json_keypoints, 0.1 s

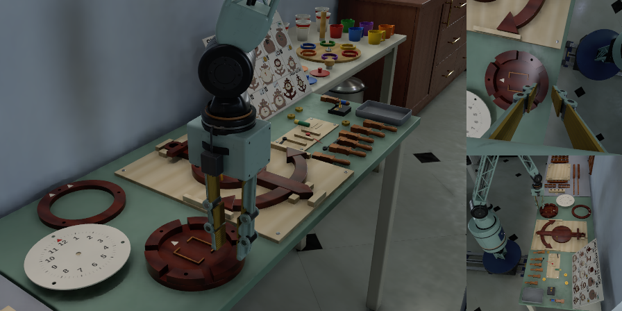R 515 272 68, 1 -1 -100, -100 -6 -1, 42. Base. Camera 33 898 657, 53 -71 -46, -80 -60 -1
{"arm": {"points": [513.7, 273.3, 187.8, 545.8, 274.2, 68.1, 483.6, 270.7, 67.6]}, "base": [0.0, 0.0, 0.000]}

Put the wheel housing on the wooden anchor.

{"arm": {"points": [515.2, 272.7, 185.6, 546.3, 274.7, 65.6, 484.1, 271.2, 65.6]}}
